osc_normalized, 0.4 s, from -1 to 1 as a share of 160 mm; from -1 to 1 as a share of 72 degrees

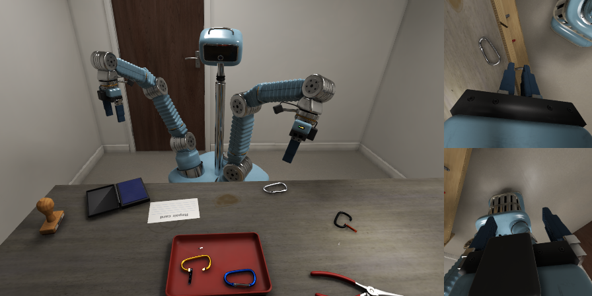R 425 -203 951, 0 0 -100, 0 -100 0, 94. L 218 508 943, 31 -11 -94, -91 -32 -26, 17. Camera 848 765 1312, -67 -57 -47, -66 75 3

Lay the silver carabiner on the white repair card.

[0.000, 0.000, 0.000, 0.000, 0.000, 0.000, -1.00, 0.114, 0.056, -0.008, -0.177, -0.017, 0.396, 0.64]
